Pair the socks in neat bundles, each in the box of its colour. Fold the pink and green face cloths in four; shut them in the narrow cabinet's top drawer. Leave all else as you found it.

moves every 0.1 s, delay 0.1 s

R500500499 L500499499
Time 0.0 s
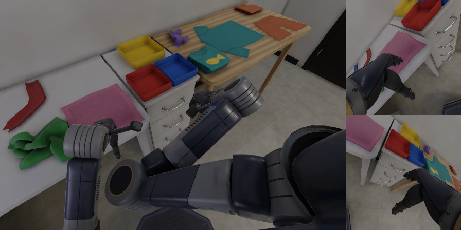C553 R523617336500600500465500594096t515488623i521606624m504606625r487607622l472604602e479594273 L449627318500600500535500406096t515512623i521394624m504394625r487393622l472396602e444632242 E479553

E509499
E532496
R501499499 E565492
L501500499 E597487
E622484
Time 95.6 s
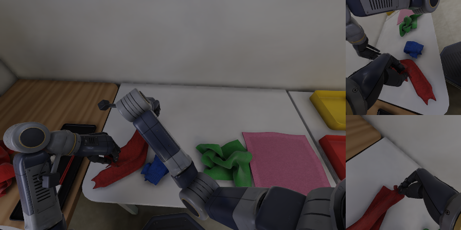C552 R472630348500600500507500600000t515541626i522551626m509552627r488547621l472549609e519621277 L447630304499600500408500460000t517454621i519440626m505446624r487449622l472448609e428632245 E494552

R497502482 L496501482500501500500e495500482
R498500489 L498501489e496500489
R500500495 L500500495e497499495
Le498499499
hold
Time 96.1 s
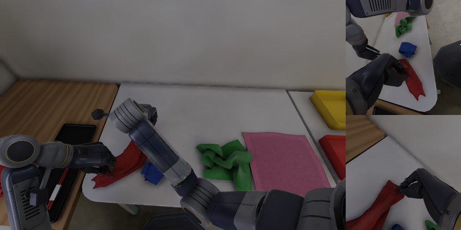C552 R471631341500600500507500600000t515541626i522551626m509552627r488547621l472549609e519623273 L445630297500600500408500461000t517454621i519440626m505446624r487449622l472448609e426631236 E494552

hold
hold
hold
L502500499
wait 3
R506500497 L505500497
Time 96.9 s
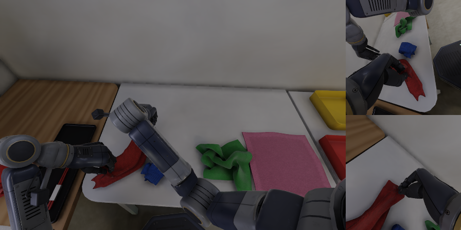C552 R471631341500600500507500600000t515541626i522551626m509552627r488547621l472549609e519623273 L445631297500600500408500461000t517454621i519440626m505446624r487449622l472448609e426632236 E494552

R510500494 L510501494e507502496
R513502493 L513502492e510502493
R512504493 L512503492e514503493
R508506495 L508506495e515502494
R503508498 L503508499e513502495
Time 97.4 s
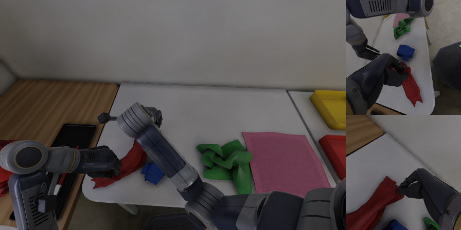C552 R475632339500600500507500600000t515541626i522551626m509552627r488547622l472549609e522625271 L450632294500600500408500461000t517454621i519440626m505446624r487449622l472448609e431633234 E494552

R498510501 L498511501e512502497
R495513503 L495513502e513502498
R493513503 L493513503
R493511504 L493511504500500500500
R492510504 L493510504
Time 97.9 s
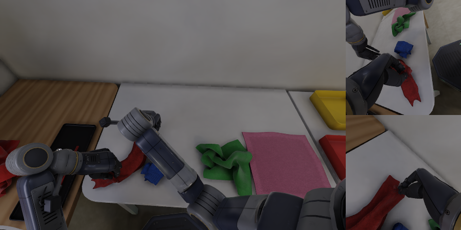C552 R473638340500600500507500600000t515541626i522551626m509552627r488547621l472549609e524626270 L447639296500600500408500461000t517454621i519440626m505446624r487449622l472448609e438634232 E494552

R492510504 L492510504
R492510504 L492511504
R493510504 L492511504
R494509503 L494509503
R495508502 L496508502e506500502
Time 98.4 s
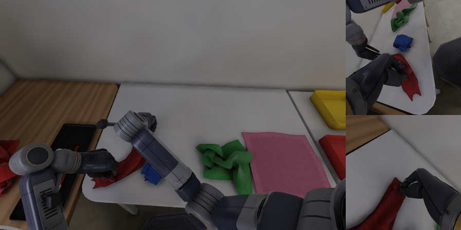C552 R469645343500600500507500600000t515541626i522551626m509552627r487547622l472549609e523626270 L443645299500600500408500461000t517454621i519440626m505446624r487449622l472448609e439634232 E494552

R497506501 L497506501e508501503
R499504501 L499504500e504501502
R500502500 L500502500e501500501
hold
hold
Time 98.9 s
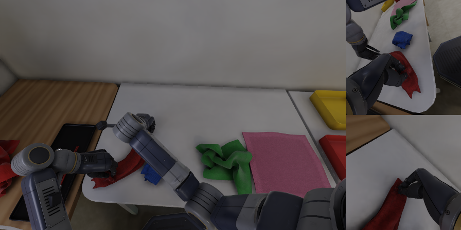C552 R467647343500600500507500600000t515541626i522551626m509552627r488547621l472549609e522625271 L441647300500600500408500461000t517454621i519440626m505446624r487449622l472448609e441634233 E494552

hold
R501500503t504536483i497480491m496487493r500502500l500502500 L500499499t502480489i501518493m500506497r500498500l500498501
R501500506t502517493i498494497m496498497r500508501l499507501 L499499498t500497498i502505498m499496500r500492500l498492501
R501500508t501493498i499511500m498511498r499520502l499517501 Lt498519503i502491500m499484501r500481500l500480501e505501502
R501500507t501484499i500515500m501514499r500515500l500519500 L499500498500499500500t497526503i501486499l500483500
R502499507t502480499i500517500m501514499l501512499 L499500498t497527503i500484500m500485501r501490499l501489500
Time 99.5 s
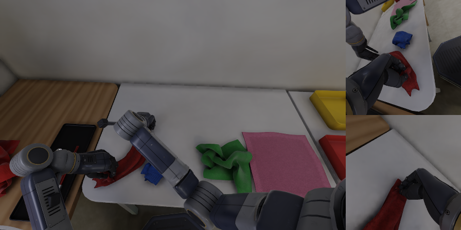C552 R467648346500600500507500600001t514541624i521556626m504557625r487560623l471561610e522625272 L441647299500600500408500461011t516463623i521437625m504436625r487436622l471434610e442634233 E494552

R502499507t500487500i500510499r501505499l501506499 L499499498500498499500t499513501i500492500r500492500l501493499
R502500507t500496500i500503499m500504500 L499499498501498499500t500504500l501495499
R501500507r500503500 L499499498501498500500
R501500507i500499500 L499499498r500499500
R502500508 L498499498500498500500
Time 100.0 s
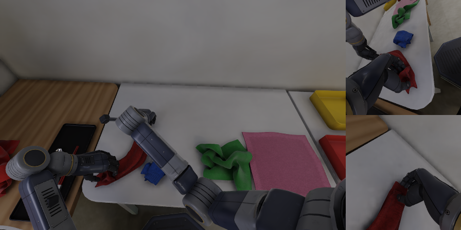C552 R468648350500600500507500600028t515525624i521569625m504568625r488568622l472570609e521624274 L440647299501600501409501458041t515481624i521425625m504426626r487425622l472424609e446634234 E494552

R501499508 L498499497500498499500
R501500507 L498499497500498499500
R502500506 L498499498
R502499507 L498499499500499500500
R501499507 L498498499500498500500
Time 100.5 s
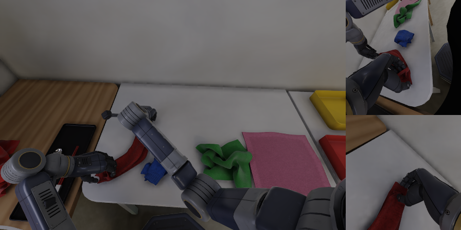C552 R468648355500600500507500600028t515525624i521568625m504568625r488568622l472570609e520622276 L438647298502600501411502455041t515481624i521425625m504425626r488425622l472423609e447634235 E494552

R501500507 L498498498500498500500
hold
hold
hold
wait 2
R501494499 L501495499t500498500i500501500m500501500r500506500l500506500e491500496
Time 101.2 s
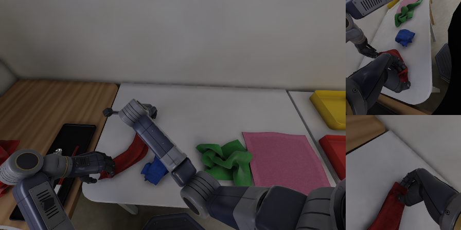C552 R468648357500600500507500600028t515525624i521568625m504568625r488568622l472570609e519621277 L437646298502600501412502453041t515481624i521425625m504425626r488425622l472423609e447634235 E494552

R501489499 L501491498t501491499i500504500m500503499e484499494
R500485500 L502489499t500497500i500501500m500502500l500504500e481499494
R500484501 L502489502501499500500t501491498i500505499m500504499r500503500l500502500e479499495
R501486505 L503493508501497500500t500502500i500501500m500501500r500497500l500497500e481498497
R502489511 L504497512500496499500e484498500
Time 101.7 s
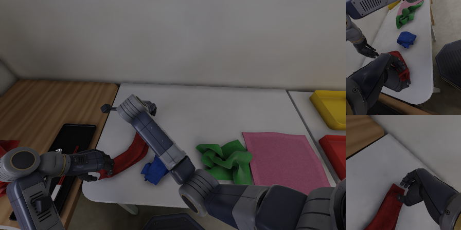C552 R468642358500600500507500600027t515526624i521568625m504568625r488568622l472570609e518620279 L438642298502600501412502453032t515475624i521428625m504428625r488431622l472429609e439634232 E494552

R502491517 L504500514500496500500t499505501e486498501
R503493520 L504501513500495500500i500499500m500499500
R503494520 L503502508
R503496518 L501503503501498500500
R504497515 L501505501
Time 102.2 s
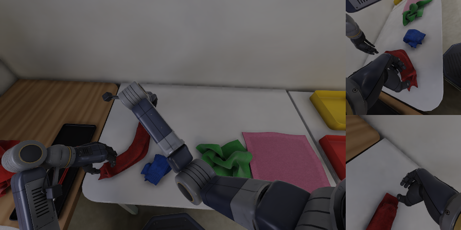C552 R469638367500600499507501600027t515526624i521568625m504568625r488568622l472570609e516615285 L439642305502600501416502446035t515478624i521428625m504428625r488428622l472426609e433633232 E494552

R504498513 L502506500
R503499510 L501506499
R502499507 L501505499
hold
R501499500
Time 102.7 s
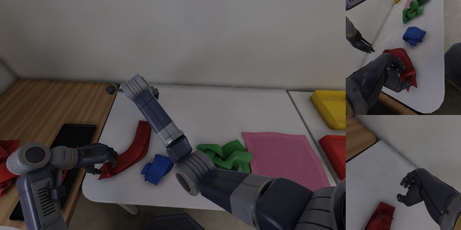C552 R470638374500600500507500600027t515526624i521568625m504568625r488568622l472570609e515612289 L439645305502600502416503445035t515478624i521428625m504428625r488428622l472426609e438634233 E494552

hold
hold
L501504499
L501508500
L502509500
L502508499
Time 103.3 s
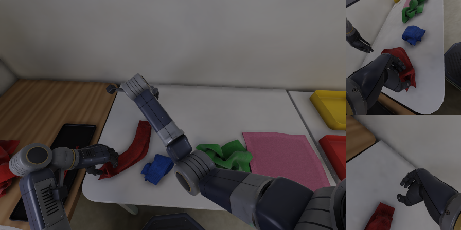C552 R470638374500600500507500600027t515526624i521568625m504568625r488568622l472570609e515612289 L439647305502600502416503445035t515478624i521428625m504428625r488428622l472426609e441634233 E494552

L502505499
hold
Lm500499501
hold
Lt501496501i500503501m500503501r500505500l500505500
Lt501495500m500504500
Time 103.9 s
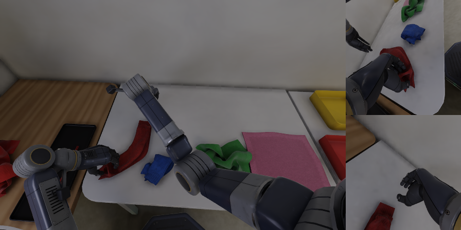C552 R470638374500600500507500600027t515526624i521568625m504568625r488568622l472570609e515612289 L440649306502600502416503445035t514479624i521429625m504429625r488428622l472426609e445634234 E494552

L502502500i500504500m500505500r500506500l500505500
L502503501t500494500i500506500m500505500r500506500l500505500e500500502
L502503500i500506500m500504500r500506500l500505500e501500502
L502502500t500496500i500505500m500504500r500506500l500505500e500500501
L501503500t500495500i500506500m500504501r500506500l501505500e500500501
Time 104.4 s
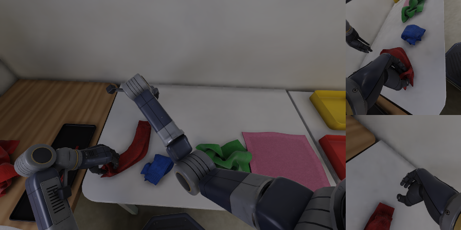C552 R470638374500600500507500600027t515526624i521568625m504568625r488568622l472570609e515612289 L441649306503600502416504446022t515472625i521435626m504435625r488437622l472434609e445634234 E494552

L502503501t500495500i500506500m500504501r500506500l501505500
Lt500495500i500506500m500504500r500506500l500505500
L501503500499500501500t500494500i500507500m500505500r500506500l500505500
L501503501t500494500i500507500m500505500r500506500l500505500
L501503501t500494499i500502499m500505500r500506499l500505500
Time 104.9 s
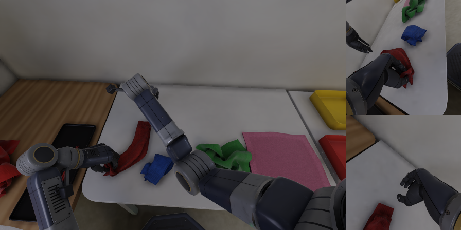C552 R470637374500600500507500600027t515526624i521568625m504568625r488568622l472570609e515612289 L442649307503600502416503445009t515466625i521442626m504442625r487446622l472442609e445634234 E494552

L501503500t500493499m500505500r500505499l500505500
L502503500t500492499m500505500l500505500
L502503501t501497499m500505500l500504500
Lt501489497i500505499m500502499r500499500l500501500
Lt503475490i500512496m501505497
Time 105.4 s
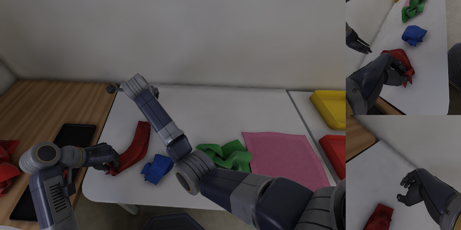C552 R470637374500600500507500600027t515526624i521568625m504568625r488568622l472570609e515612289 L443649308502600502416503446003t514464626i521444625m504448625r487453621l472450609e444634234 E494552

Lt505464483i499517493m501508496
Lt505462480i499518491m501510495
Li498518492
Lt506463481
L501501499
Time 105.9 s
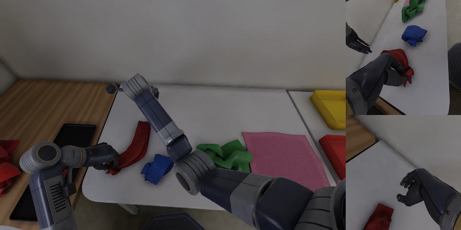C552 R470637374500600500507500600027t515526624i521568625m504568625r488568622l472570609e515612289 L443649308502600502416503446000t514462625i519445625m504447625r487452621l472449609e444634234 E494552

L501499499i494515493
L502495500r500501500l501501500
L503491501t506464481
L503489501i500517492
L504488501
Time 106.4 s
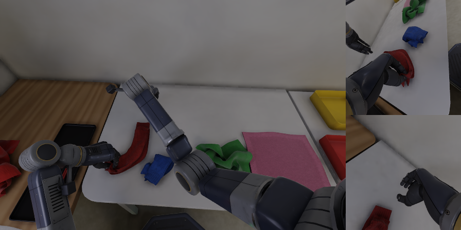C552 R470637374500600500507500600027t515526624i521568625m504568625r488568622l472570609e515612289 L443647308502600501416502445000t509460624i518447625m504444626r487452621l473450609e440634234 E494552

L505488502
L507489503
L507491503
L507492503
L506493502
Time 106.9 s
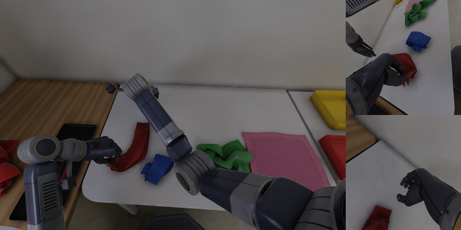C552 R470637374500600500507500600027t515526624i521568625m504568625r488568622l472570609e515612289 L446641309502600501416502445000t510460624i520447625m504444626r487452621l473450609e431633235 E494552

L505495502
L503497501
hold
L501499499
hold
hold
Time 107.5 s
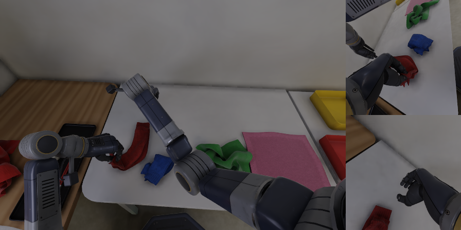C552 R470637374500600500507500600027t515526624i521568625m504568625r488568622l472570609e515612289 L448639311502600501416503445000t510460624i520447625m504444626r487452621l473450609e427632237 E494552

L504500501
L507500503500499501500
L510500506499497501500
L513500507499497501500
L514501507500497501500
